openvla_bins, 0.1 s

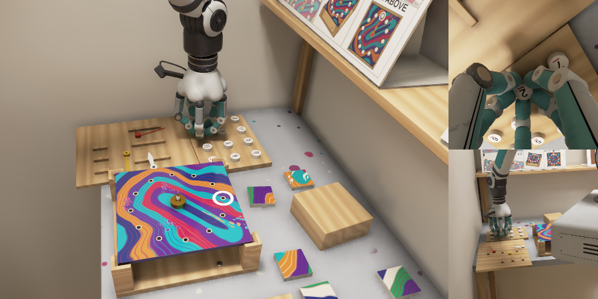R -52 -48 858, -5 80 60, 97 -11 24, 17, tips 0 -18 145, 15 -6 147, 10 13 145, -10 13 146, -15 -5 146. Base. Camera 510, 5 -80 -59

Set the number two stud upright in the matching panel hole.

128 122 117 128 128 128 4 128 128 128 128 128 128 128 128 128 128 128 128 128 128 128 128 128 128
